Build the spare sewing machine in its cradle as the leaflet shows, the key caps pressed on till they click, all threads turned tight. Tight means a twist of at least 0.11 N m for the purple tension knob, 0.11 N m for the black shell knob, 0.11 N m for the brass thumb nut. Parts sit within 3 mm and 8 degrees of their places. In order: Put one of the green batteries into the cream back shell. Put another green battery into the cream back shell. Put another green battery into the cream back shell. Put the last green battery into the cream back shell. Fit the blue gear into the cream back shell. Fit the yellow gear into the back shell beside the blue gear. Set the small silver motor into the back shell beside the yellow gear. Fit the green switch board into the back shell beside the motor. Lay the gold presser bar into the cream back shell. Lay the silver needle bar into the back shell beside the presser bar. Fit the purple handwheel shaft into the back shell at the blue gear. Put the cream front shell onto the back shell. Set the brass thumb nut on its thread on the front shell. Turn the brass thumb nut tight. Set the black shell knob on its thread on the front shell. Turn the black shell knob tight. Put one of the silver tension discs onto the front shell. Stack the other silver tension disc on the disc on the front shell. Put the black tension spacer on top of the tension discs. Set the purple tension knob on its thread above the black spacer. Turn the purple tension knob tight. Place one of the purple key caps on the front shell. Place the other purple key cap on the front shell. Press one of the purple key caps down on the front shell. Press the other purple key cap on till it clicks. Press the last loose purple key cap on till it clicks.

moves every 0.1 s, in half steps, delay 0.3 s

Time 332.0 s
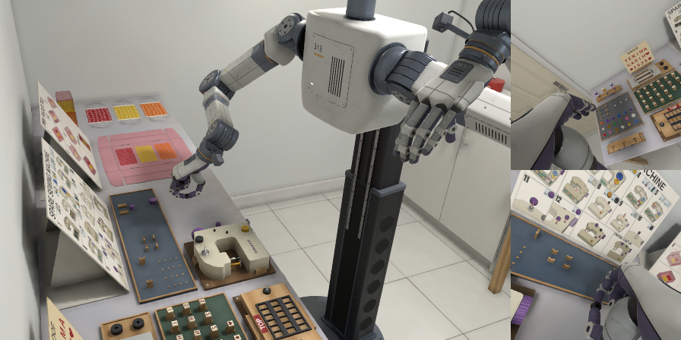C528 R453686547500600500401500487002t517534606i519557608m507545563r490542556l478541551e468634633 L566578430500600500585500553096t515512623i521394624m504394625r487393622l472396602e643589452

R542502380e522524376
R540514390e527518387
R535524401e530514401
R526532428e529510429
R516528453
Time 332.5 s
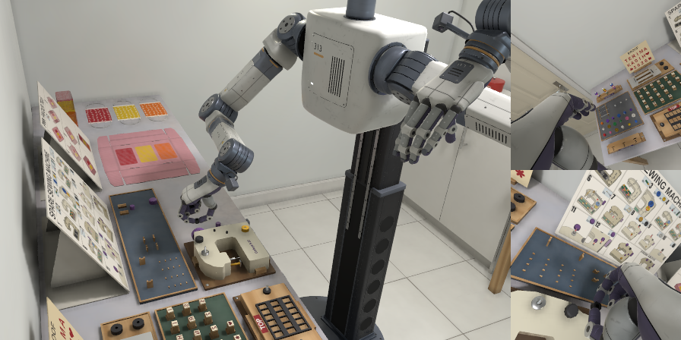C528 R464687517500600501401500487002t517534606i519557608m507545563r490542556l478541551e472641602 L566578430500600500585500553096t515512623i521394624m504394625r487393622l472396602e643589452

R507518478
hold
R500502500
hold
hold
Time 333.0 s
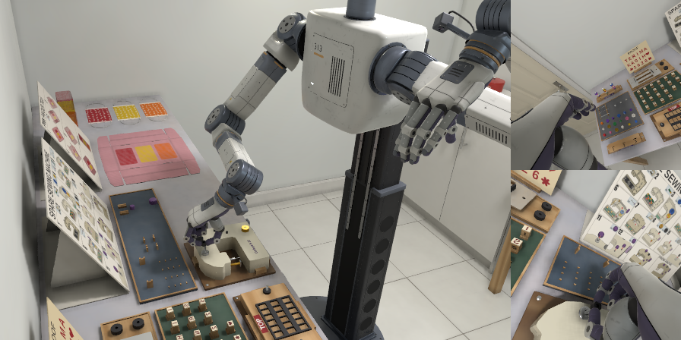C528 R467692506500600501401500487002t517534606i519557608m507545563r490542556l478541551e477643591 L567578430500600500585500553096t515512623i521394624m504394625r487393622l472396602e643589452

R501502502
R502506504
R504510503497500499500
R504512503
R503512501
R500512500
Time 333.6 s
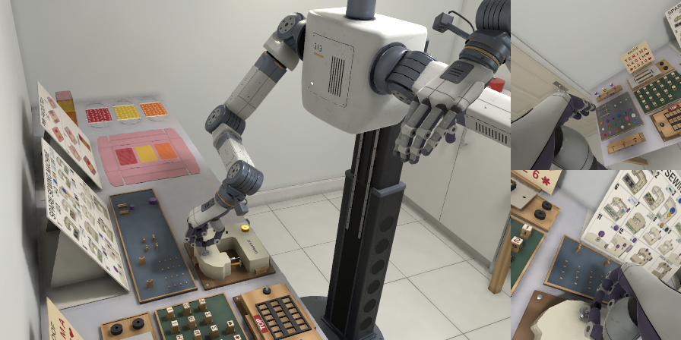C528 R468693506500600500401500487002t517534606i519557608m507545563r490542556l478541551e477643592 L567578430500600500585500553096t515512623i521394624m504394625r487393622l472396602e643589452

R500512500
R500512500
R500514500
R500512500
R500508500
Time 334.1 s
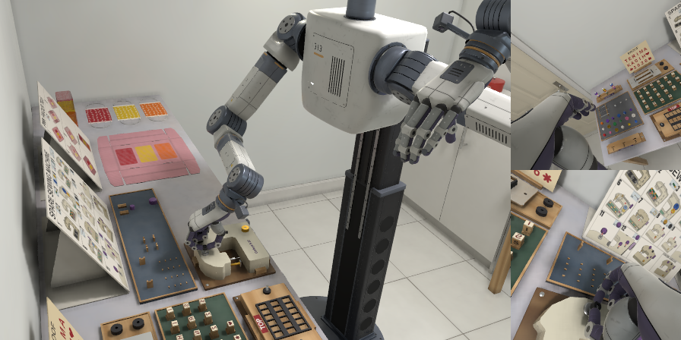C528 R468696507500600499401500487002t517534606i519557608m507545563r490542556l478541551e478644593 L567578430500600500585500553096t515512623i521394624m504394625r487393622l472396602e643589452

hold
hold
Rt500502499i500497499
Rt500501500i500499500
Rt500498500i500502500
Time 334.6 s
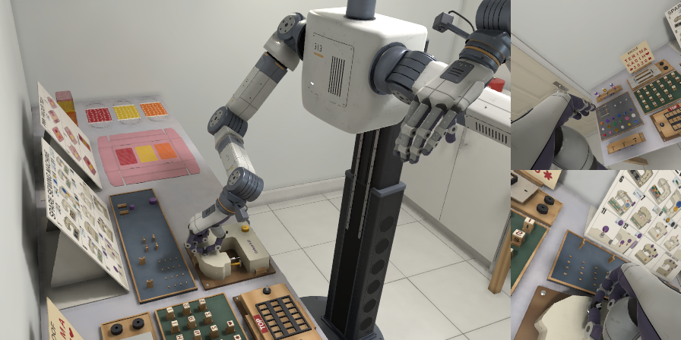C528 R468698506500600499401500487002t517534606i519557608m507545563r490542556l478541551e478644593 L567578430500600500585500553096t515512623i521394624m504394625r487393622l472396602e643589452

Rt500495501i500504500
Rt500495500i500505500
R498500501t500497500i499505500m500500501r500500501l500500501
Rt500500499m500499505r500499504
Rt500501500m500500506l500498505
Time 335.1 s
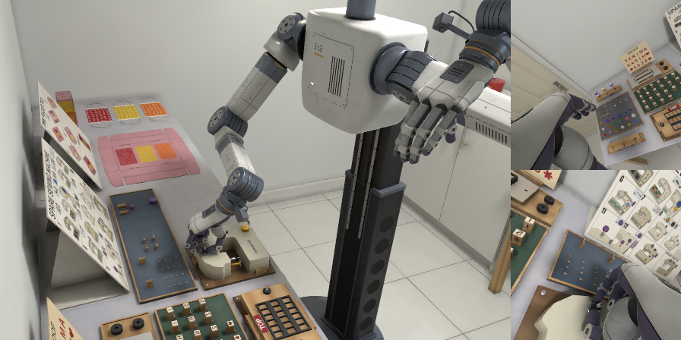C528 R468698507500600499401500487008t517530607i518561608m507545563r490542556l478541551e478644593 L567578430500600500585500553096t515512623i521394624m504394625r487393622l472396602e643589452

Rm500500506r500499507l500499503
R500498500m500500506l501497504
R500492500m500499505r500500504l501499503
R500484500r500500502l501499503
R500478500
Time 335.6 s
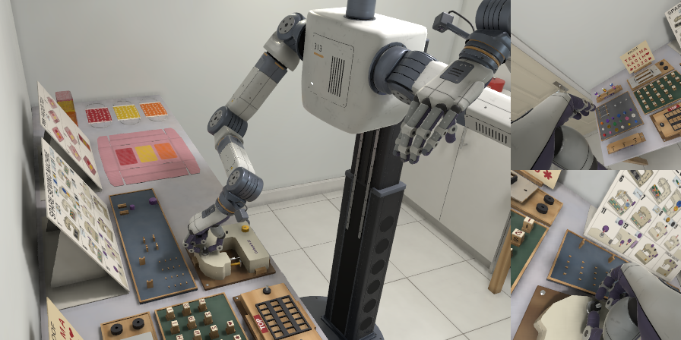C528 R468698507500600499401500487009t517530606i518564608m507544571r490540564l478540556e478644593 L567578430500600500585500553096t515512623i521394624m504394625r487393622l472396602e643589452

R500478500l500500501
R499482498l500500501
hold
hold
hold
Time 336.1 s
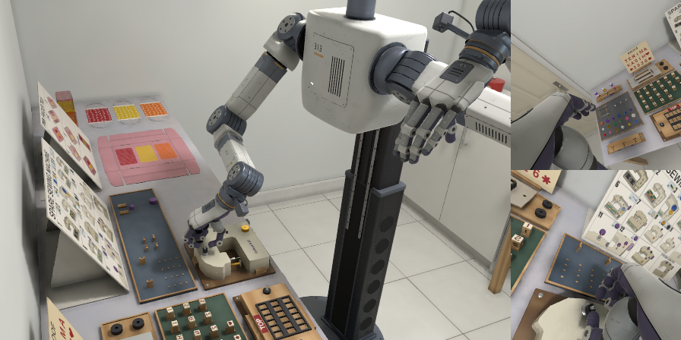C528 R468693507500600499401500487009t517530606i518564608m507543574r490540566l479539559e477644593 L567578430500600500585500553096t515512623i521394624m504394625r487393622l472396602e643589452

Rt500500501i500501501m500500501
Rt501494508i499508510m499501510
Rt501481517i500522517m498509530
Rt500470516i503534514m499536546
Rt499469508i507530505m500558538
Rt498477500m502546519
Rt497487498i504506498m502527502
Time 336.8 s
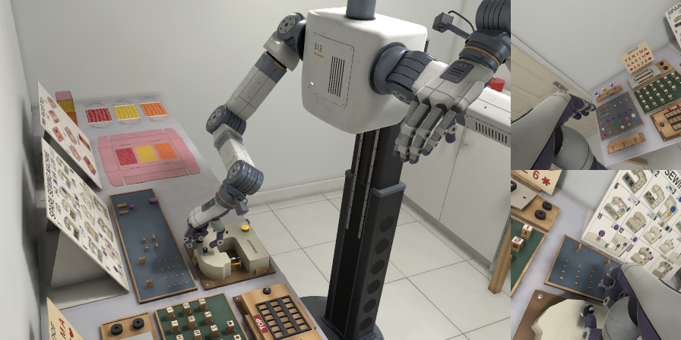C528 R468693506500600499401500487032t519517620i517581623m505547596r490540566l479539559e477644593 L567578430500600500585500553096t515512623i521394624m504394625r487393622l472396602e643589452

Rm501512500
hold
Ri500501500
R499492503t500516502i500485502m500488500
R496476509500498500500t500517502i500483502m500488500e484490508
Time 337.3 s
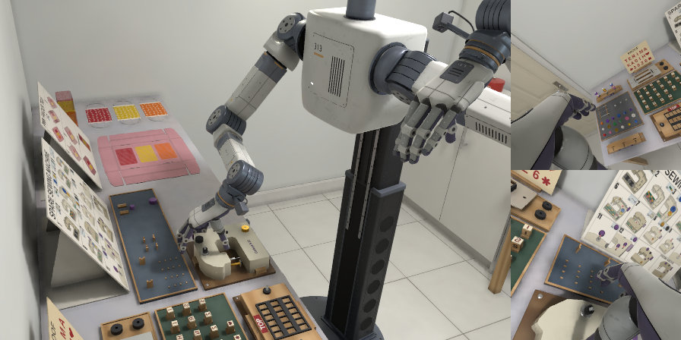C528 R468693506500600499401500487096t515488623i524605624m507605625r490540566l479539559e477644593 L567578430500600500585500553096t515512623i521394624m504394625r487393622l472396602e643589452

R484462526t500514501m500489500
R467456550500496500500t500509500i500491500m500488500
R453462574500494500500t500509500i500491500m500488500
R441476591500490500500t500511500i500491500m500488500e460474602
R439490601502488499500t500510500i500490500m500488500e464468613
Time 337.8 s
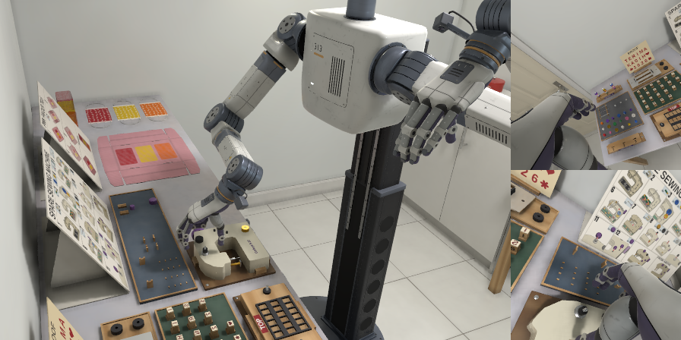C528 R466688510500600499401500486072t515504625i524589626m506593626r490540566l479539559e473642598 L567578430500600500585500553096t515512623i521394624m504394625r487393622l472396602e643589452

R438496602500488500500t500509500i500490500m500488500e470462617
R438500602500488500500t500507499i500494499m500494499e479458617
R436500603500490500500t500503499i500496499m500496499e487452615
R438500602500490500500i500497500e495448608
R438500602500490500500t500504500i500496500m500497500r500500499l500501499e499442606
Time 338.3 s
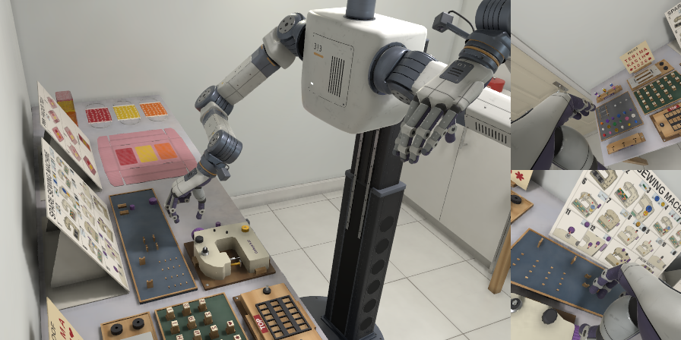C528 R452684533500600499403500477039t515519625i524574626m506573626r490540566l479539559e465633625 L566578430500600500585500553096t515512623i521394624m504394625r487393622l472396602e643589452

R436502603500488500500t500501500i499500500m500500501r500500501l500501500e504436599
R437502600500488500500t500505500i500498500m500498500r500500499l500500499
R438512599500490500500t500499500i500502500m500501500r500500501l500500501
R439528596500492500500
R445546589500494500500
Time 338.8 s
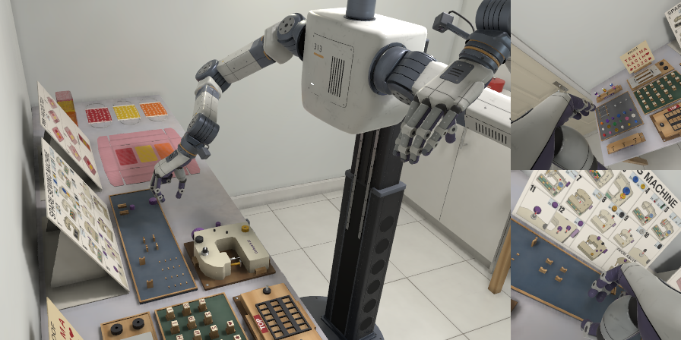C528 R436684558500600499405500468032t515523624i523570625m506571625r490540566l479539559e465619651 L566578430500600500585500553096t515512623i521394624m504394625r487393622l472396602e643589452

R453556578500496500500
R462556562500496500500
R472544546
R482526527
R493512513
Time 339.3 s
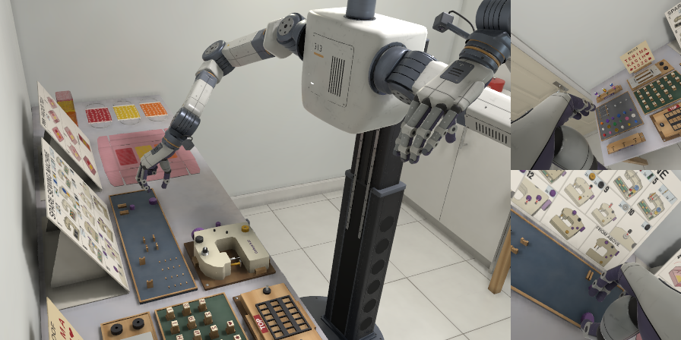C528 R422693580501600500407500462034t515522624i524571625m506571625r490540566l478539560e469611663 L567578430500600500585500553096t515512623i521394624m504394625r487393622l472396602e643589452

hold
hold
R503518492501500502500
R506534486e495520482
R505542488
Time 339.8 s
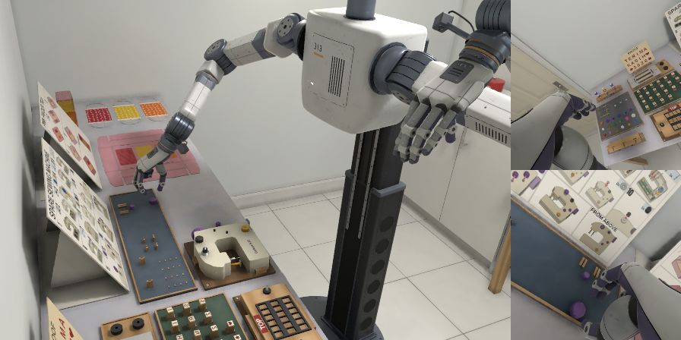C528 R419698585500600500408500461034t515522624i524571625m506571625r490540566l478539560e470611664 L567578430500600500585500553096t515512623i521394624m504394625r487393622l472396602e643589452

R502534495
R502522499
hold
hold
R500500500
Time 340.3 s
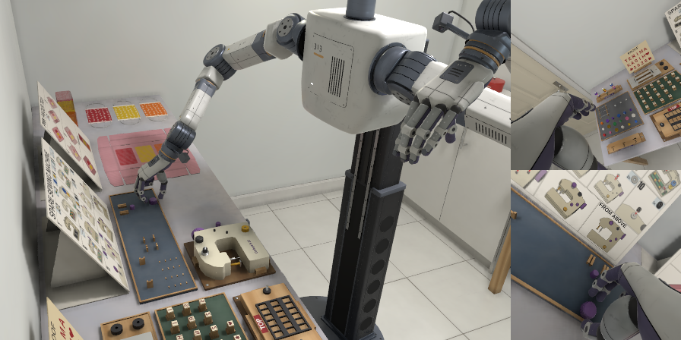C528 R420706583500600500408500461034t515522624i524571625m506571625r490540566l478539560e469616660 L566578430500600500585500553096t515512623i521394624m504394625r487393622l472396602e643589452

hold
Rt500505500i500495500m500495500
hold
Ri500495500m500495500
Rt500504500i500495500m500495500
Ri500495500m500495500
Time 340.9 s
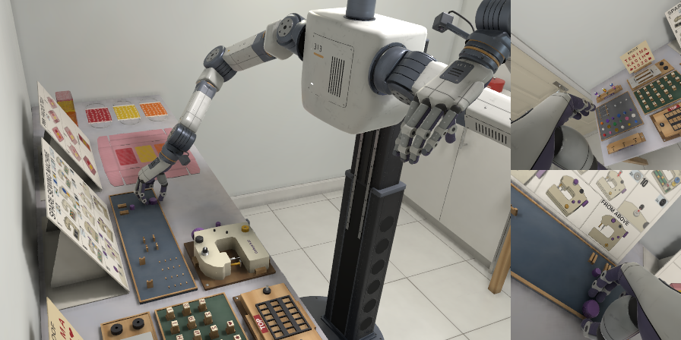C528 R420706583500600500408500461027t515526624i524568625m506568625r490540566l478539560e470616660 L566578430500600500585500553096t515512623i521394624m504394625r487393622l472396602e643589452

Rt500504500i500495500m500495500
Rt500501500i500499500m500499500
Rt501506499i500498499m500498499r500500499l500500499
Rt501511497i499496498m500496498r500500497l501500497
Rt501514496i499494498m499495497
Rr500500497l501501497
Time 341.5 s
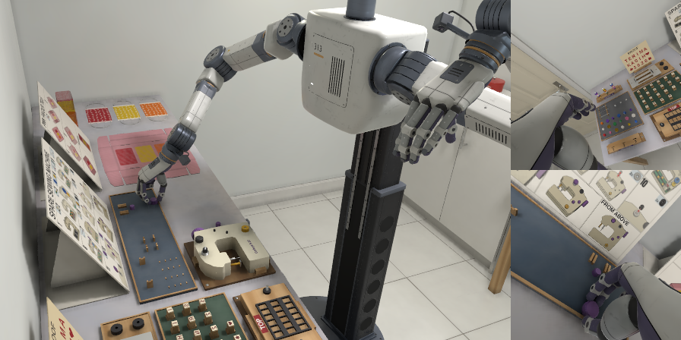C528 R420706583500600500408500461020t515527625i524563626m507563626r490540566l478539560e469616660 L567578430500600500585500553096t515512623i521394624m504394625r487393622l472396602e643589452

Ri499493499m500493498r500500497l501500498
Ri499493498l500500498
Rr500500497l500500498
hold
R500498500r499500497l500501498
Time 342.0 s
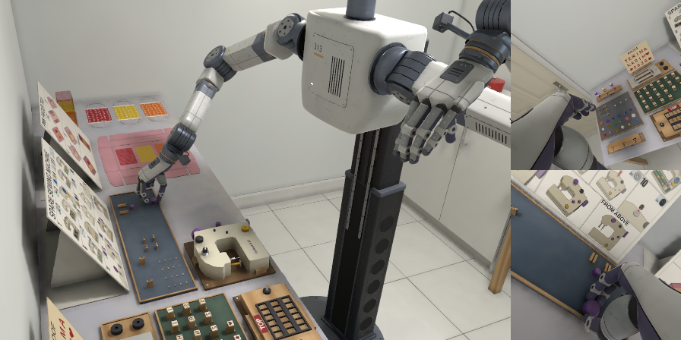C528 R420706583500600500408500461018t515530624i524563626m506563625r491540562l479540555e470616660 L567578430500600500585500553096t515512623i521394624m504394625r487393622l472396602e643589452

R503482496
R508462489
R519446468500496500500r500501498l500501498
R533436447500494500500
R542428429500492500500
